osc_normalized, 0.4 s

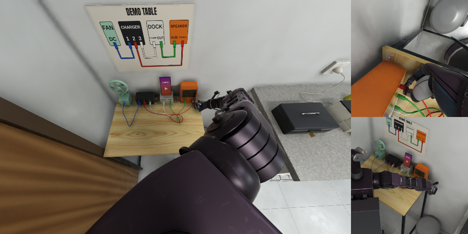R 388 -479 886, 91 42 1, -1 3 -100, 0, tips 12 33 103, 16 47 105, 6 37 53, -9 36 47, -19 35 43. Base. Head -42 60. Camera 96 -47 1560, 37 -33 -87, -67 -74 0

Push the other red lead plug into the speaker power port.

[-0.074, -0.020, 0.014, 0.000, 0.000, 0.000, 0.69, -0.016, -0.123, 0.019, -0.015, 0.122, 0.023, 0.000, -0.010, 0.016, 0.004, -0.010, 0.015, 0.001, -0.006, 0.015, 0.001, -0.002, 0.001, 0.000, 0.000]
